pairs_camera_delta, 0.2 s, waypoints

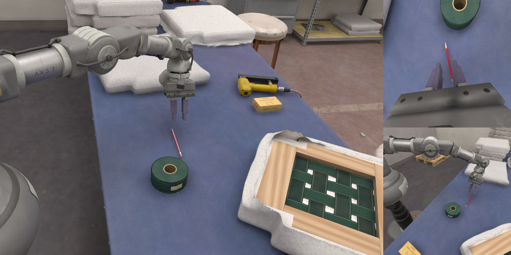R -42 -37 1161, -2 94 33, -96 8 -26, 26. Camera 799, 11 -79 -61

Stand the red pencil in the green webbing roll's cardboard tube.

position x=-2 y=+17 z=+12
